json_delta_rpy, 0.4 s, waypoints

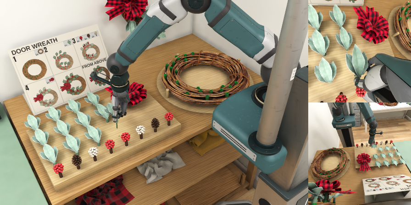R 426 398 98, -30 52 -80, 41 -68 -60, 0, tips 17 49 120, 17 70 108, 6 43 74. Base. Camera -434 761 940, 65 -41 -64, -55 -83 -3

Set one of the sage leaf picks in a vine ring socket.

{"arm": {"position": {"x": 15.5, "y": -24.6, "z": 48.9}, "rotation": {"roll": 0.0, "pitch": 0.5, "yaw": -2.0}, "thumb": {"thumb_x": 1.4, "thumb_y": 7.4, "thumb_z": -3.6}, "index": {"index_x": 0.3, "index_y": -2.6, "index_z": -1.1}, "middle": {"middle_x": 0.0, "middle_y": 0.0, "middle_z": 0.6}}}
